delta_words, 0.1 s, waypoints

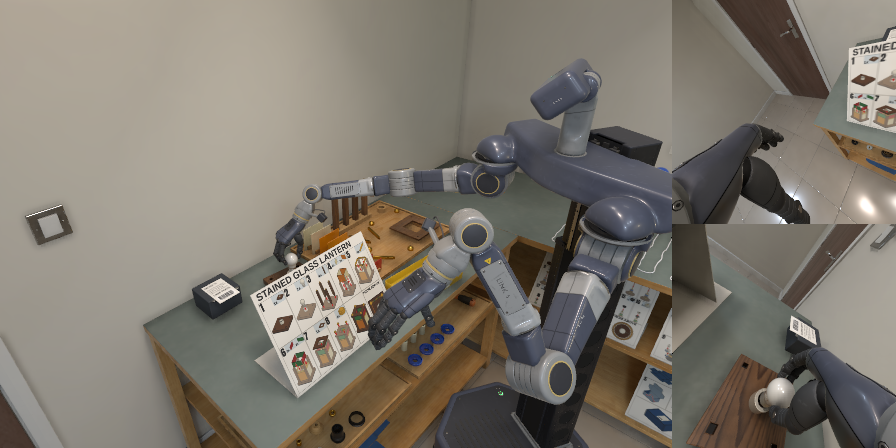R -192 843 1256, 0 100 0, -85 0 -53, 36, tips 15 22 124, 23 73 125, 6 73 125, -10 43 56, -22 42 51. L 102 600 636, 0 100 0, 97 0 26, 96, tips 15 12 123, 21 -106 124, 4 -106 125, -13 -107 122, -28 -104 102. Base. Camera 963, -2 49 87, 100 4 0

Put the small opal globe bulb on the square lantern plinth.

R left 1 down 5 tipaway 0 close 14t501512498i499492498m500494498r500500500l501500500 L right 1 tipaway 0 B500500500
